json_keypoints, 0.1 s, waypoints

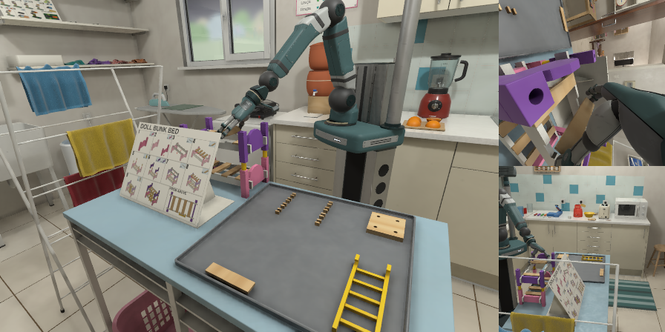R 577 1 221, 38 -45 -81, 77 64 0, 96, tips 15 -18 119, 23 123 114, 4 113 121. Base. Camera 850 930 462, -32 -87 -37, -93 36 -4
{"arm": {"points": [531.1, 55.6, 317.9, 532.4, -35.9, 220.9, 621.3, 38.6, 221.2], "thumb": [15.3, -18.2, 118.9], "index": [23.4, 123.1, 114.2], "middle": [4.3, 113.1, 121.3]}, "base": [0.0, 0.0, 0.000]}

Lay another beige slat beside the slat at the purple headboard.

{"arm": {"points": [530.0, 53.5, 310.8, 531.9, -37.2, 213.1, 620.1, 38.1, 213.8], "thumb": [14.8, -14.6, 120.4], "index": [23.4, 123.2, 114.1], "middle": [4.4, 108.5, 122.4]}, "base": [0.0, 0.0, -0.001]}
